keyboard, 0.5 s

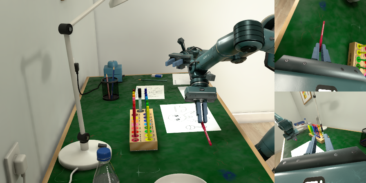R 139 416 1565, -57 0 -82, -82 1 57, 26. L 215 522 1163, -2 76 -65, -99 -9 -8, 8. Base. Camera 594, -1 33 94, 100 4 0

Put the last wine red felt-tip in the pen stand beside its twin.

L> a87 r78 s24 i25 q17 j16 x8
